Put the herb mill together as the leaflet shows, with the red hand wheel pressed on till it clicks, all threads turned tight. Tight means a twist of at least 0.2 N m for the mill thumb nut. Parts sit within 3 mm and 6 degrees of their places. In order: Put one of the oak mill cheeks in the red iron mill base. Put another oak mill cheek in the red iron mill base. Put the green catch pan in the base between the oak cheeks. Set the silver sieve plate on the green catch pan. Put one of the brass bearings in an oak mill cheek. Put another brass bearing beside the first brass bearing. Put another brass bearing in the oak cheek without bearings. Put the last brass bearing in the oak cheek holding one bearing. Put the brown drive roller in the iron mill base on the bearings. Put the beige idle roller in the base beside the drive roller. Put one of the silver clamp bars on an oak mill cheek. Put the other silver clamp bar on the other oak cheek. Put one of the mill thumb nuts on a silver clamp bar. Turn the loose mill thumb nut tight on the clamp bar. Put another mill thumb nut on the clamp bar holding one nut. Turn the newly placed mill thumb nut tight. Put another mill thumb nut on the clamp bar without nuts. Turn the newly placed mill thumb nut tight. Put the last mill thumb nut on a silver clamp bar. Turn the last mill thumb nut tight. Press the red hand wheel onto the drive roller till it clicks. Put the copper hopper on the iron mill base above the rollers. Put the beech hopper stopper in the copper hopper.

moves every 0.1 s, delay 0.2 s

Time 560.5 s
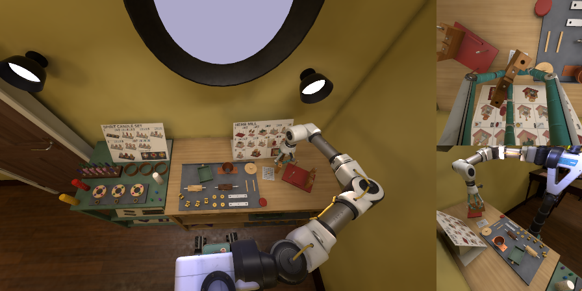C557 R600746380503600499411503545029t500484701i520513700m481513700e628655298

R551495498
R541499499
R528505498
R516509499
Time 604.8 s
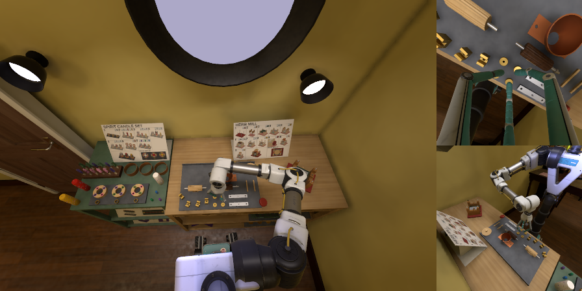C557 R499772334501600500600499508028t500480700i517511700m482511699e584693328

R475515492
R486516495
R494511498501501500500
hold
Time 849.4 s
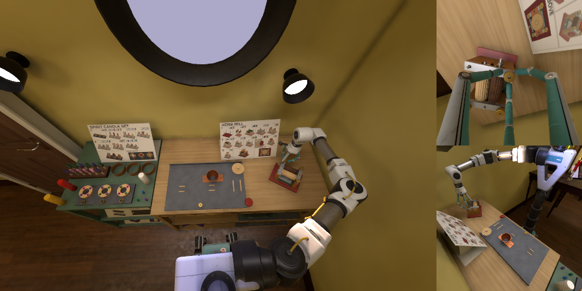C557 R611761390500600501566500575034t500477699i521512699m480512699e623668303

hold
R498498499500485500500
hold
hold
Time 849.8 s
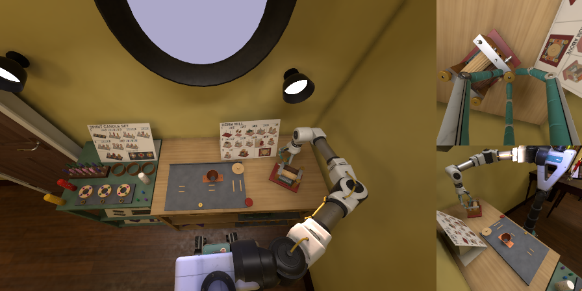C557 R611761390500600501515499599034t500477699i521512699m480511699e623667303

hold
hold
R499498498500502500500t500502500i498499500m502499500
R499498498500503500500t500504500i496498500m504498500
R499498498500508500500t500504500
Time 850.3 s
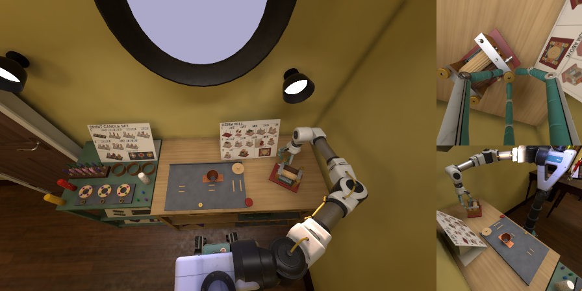C557 R611761390500600500512500599034t500477699i521512699m480511699e623667303

R499498499500515500500t500504500i497498500m504498500
R499498499500535500500t500504500i497498500m503498500
R499498499500556500500t500500501i500500501m501499500
R499498499500572500500t500507497i490495497m510494496
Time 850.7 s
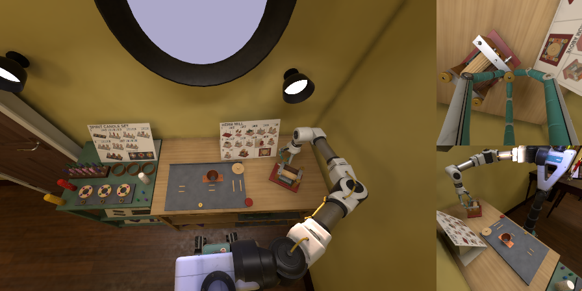C557 R611761390500600500521500598025t500482699i517509699m484510700e623667303

R499499499500580500500t500515494i481490492m518488492
R499499498500583500500t500518493i477488490m522486490
R499498499500584500500t500519493i475487489m524484489
R499498498501584500500t500523491i470485486m529480486
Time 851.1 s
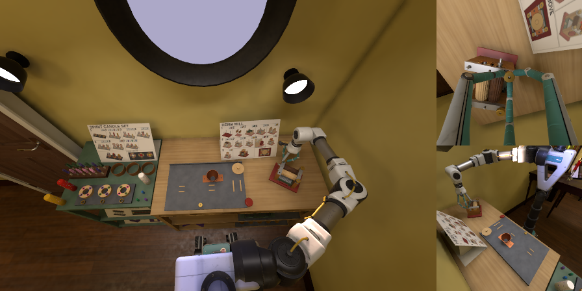C557 R611761390500600500581500559021t500483698i515508699m486510699e623667303

R499498499501584500500t500525491i467484485m530479485e499500502
R499498499501584500500
R499498499500585500500
R499498499500585500500
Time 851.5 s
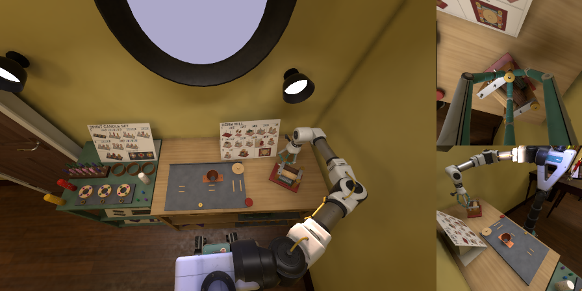C557 R611761390500600500599500486020t500484698i515507698m487510698e623668303

R499498498500585500500
R499498498500584500500
R499498498500584500500m529478485
R499498498500584500500e499499501
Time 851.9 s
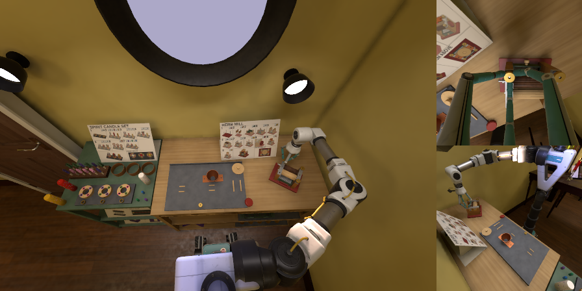C557 R611761390500600500551500414020t500484698i515508699m487510698e623668303

R499498498500585500500
R499498498500585500500
R499498498500585500500
R499498498500585500500
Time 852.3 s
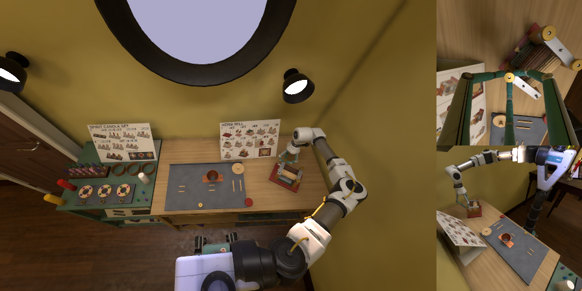C557 R611761390500600500455500411020t500484698i515508698m486509698e623667303

R499498498500584500500
R499498498500584500500
R499498498500584500500
R498498499500585500500
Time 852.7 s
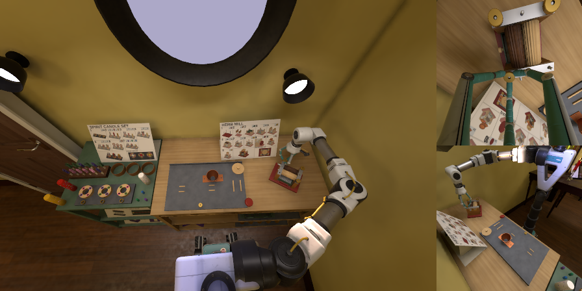C557 R611761390500600500402500480020t500484698i514508698m486509699e623668303

R498498499500585500500
R498498499501585500500e499499502
R499498498501580500500
R499498498501559500500
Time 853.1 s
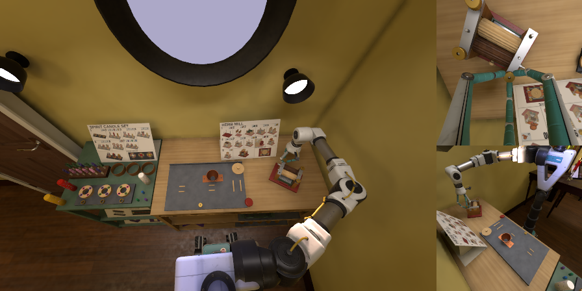C557 R611761390500600500416500554020t500484698i514508698m486509699e623668303

R499498499500535500500
hold
R499498499500506500500
hold
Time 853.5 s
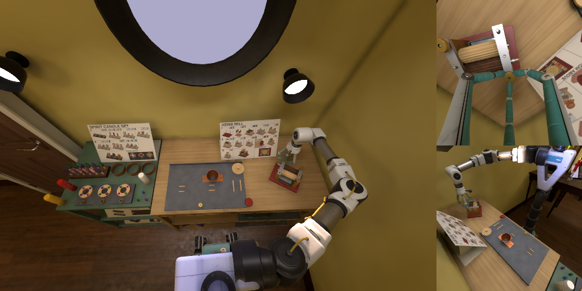C557 R611761390500600500473500596020t500484698i514508698m486509699e623667303

hold
hold
R499498499500498500500t500518494i475488490m522484490
R499498499500492500500t500506498i491496497m508494497
R499498499500472500500t500499500i501500500m499500500
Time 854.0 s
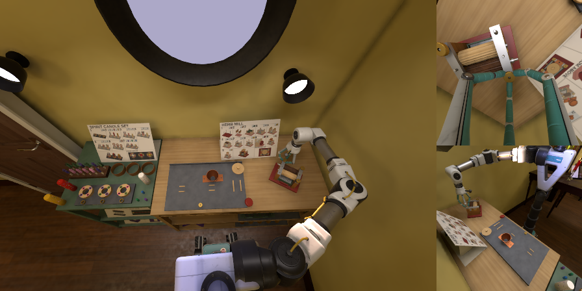C557 R611761390500600501476500597020t500484698i514508698m486509699e623667303

R499498498500451500500t500499500i501501500m499501500
R499498498500434500500t500499500i502501500m499501500
R499498498500426499500t500499500m499501500
R498498499500422499500t500498500i502500500m499502500
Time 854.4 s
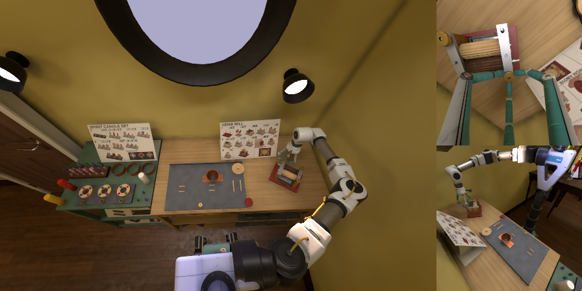C557 R611761390500600500455500590024t500481699i516509699m484509699e623667303

R498498499500421499500
R498498499500420500500m499501500
R499499499500421500500t500499500i502501500m498500500
R499499498500421500500t500498500m498500500
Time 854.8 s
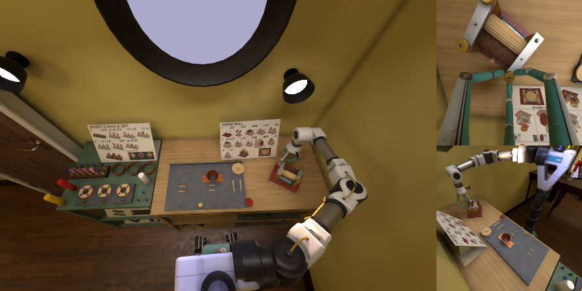C557 R611761390500600500405500531028t500480699i518510699m483511699e623668303

R499499498500421499500i502501500e499497501
R499498498500420499500t500498501
R499498499500420499500
R499498499500420500500i500501500m499500500
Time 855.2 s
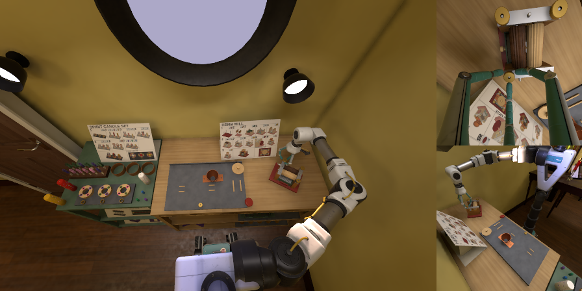C557 R611761390500600500413500450032t500478699i520511699m481511699e623668303

R499498499500421500500
R499498498500421500500
R498498498500421500500
R498498498500420500500
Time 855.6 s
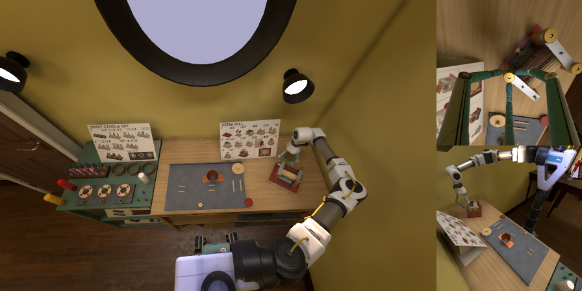C557 R611761390500600500480500402034t500476700i520512699m480511699e623667303

R499498499500420500500
R499499499500420500500
R499499499501421500500
R499499499501421500500
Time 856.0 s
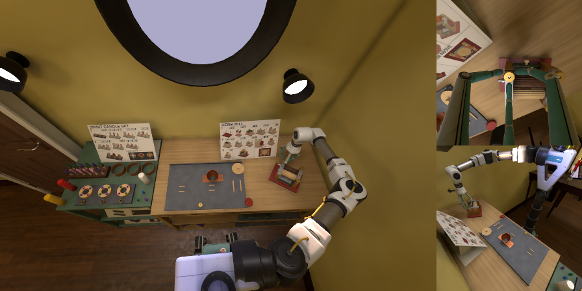C557 R611761390500600500560500420034t500476700i520512699m480511699e623668303

R499498499501421500500
R499498498500421499500e499498502
R499498498500421499500
R499498498500420499500
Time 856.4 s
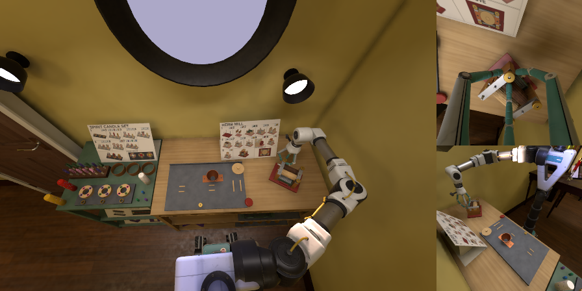C557 R611761391500600501600500491034t500476700i520512699m480511699e623668303

R499498499500420500500
R499498499500420500500
R499498499500425500500
R498498499500444500500
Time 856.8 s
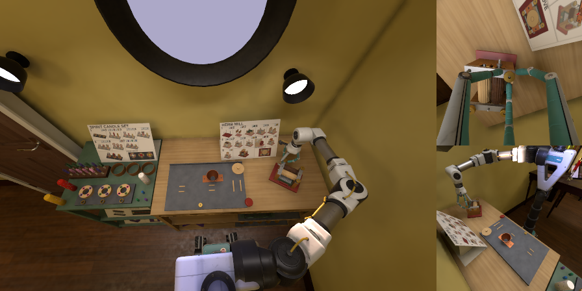C557 R611761390500600501573499568034t500476700i520512699m480511699e623667303

hold
R499499498500485499500
hold
hold
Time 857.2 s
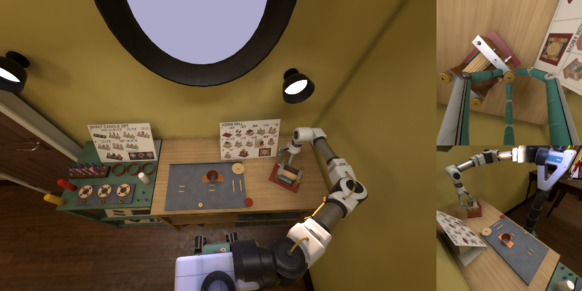C557 R611761390500600501516499599034t500476700i520512699m480511699e623667303

R499498499500500500500
hold
hold
R498498499500501500500t500503500i499499500m502499500
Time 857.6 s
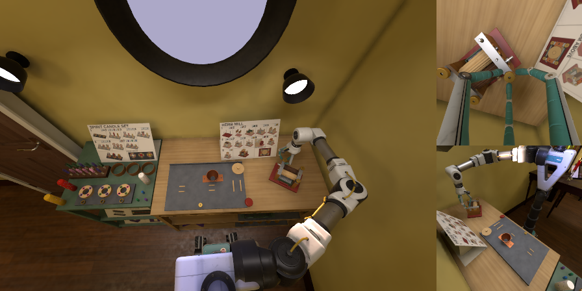C557 R611761390500600500511499599034t500476700i520512699m480511699e623667303

R498498499500503500500t500505500i497498500m504498500
R498498499500508500500t500505500
R498497499500516500500t500505500i497498500m504498500
R498498499500535500500i497498500m504498500
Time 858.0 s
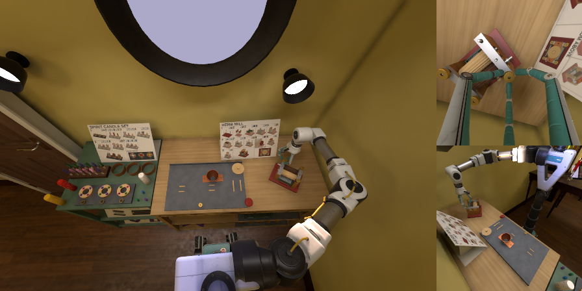C557 R611761390500600500513500599028t500480700i519511699m482510699e623667303

R498498499500556500500t500500499i497498500
R498498499500572500500t500506498i496498499m505496498
R498498499500580500500t500516495i484491494m516489493e498499503
R499498498500583500500t500524491i474486488m527482487
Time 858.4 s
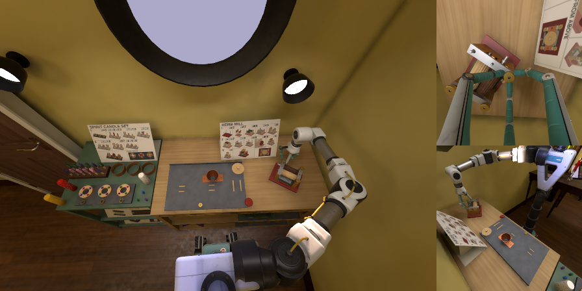C557 R611761391500600500541500591024t500482700i516509699m484510700e623668304

R499498499501584500500t500525491i472485487m529480486
R499498499501584500500t500523491i474486488m527480486
R499498498501584500500t500521492m526480487
R499498498500584500500i475486489m525481488
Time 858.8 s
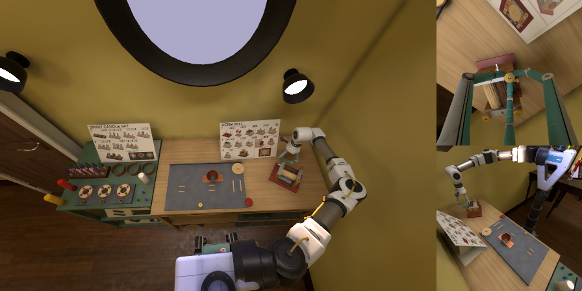C557 R611761390500600500598500519020t500484699i514508698m486510699e623667304

R499498498500585500500m526480487
R499498498500585500500
R498498498500585500500i473486488
R498498498500584500500
